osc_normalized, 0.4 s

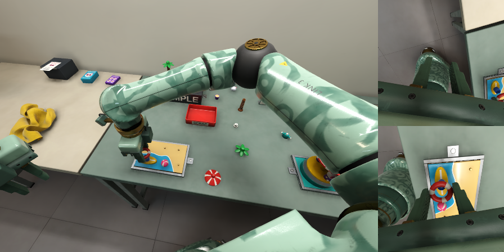R 458 30 71, 0 1 -100, 94 -35 -1, 42. L 427 286 132, -1 0 -100, 53 -85 0, 33. Base. Head -20 50. Camera 178 -26 496, 60 -22 -77, -34 -94 0

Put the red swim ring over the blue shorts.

[0.001, -0.008, -0.127, 0.004, -0.008, 0.000, 0.42, 0.000, 0.000, 0.000, 0.000, 0.000, 0.000, 0.40, 0.000, 0.000, 0.000, 0.000, 0.000]
